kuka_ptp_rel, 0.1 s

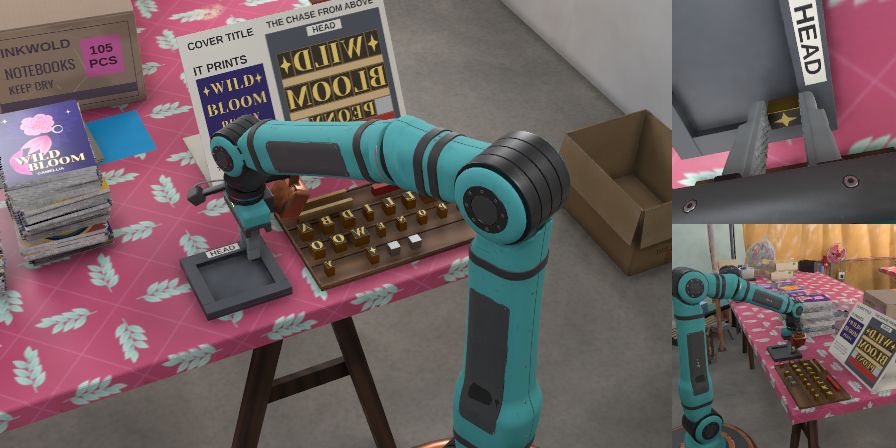R joints -25 -3 119 0 64 114, 539 218 35, 0 0 -100, 100 1 0, 25. Camera -857 647 1378, 69 -29 -66, -40 -92 -1

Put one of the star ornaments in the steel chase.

PTP_REL {A1 -0.01, A2 0.03, A3 -0.01, A4 0.01, A5 0.06, A6 -0.50}
GRIP(39.7)
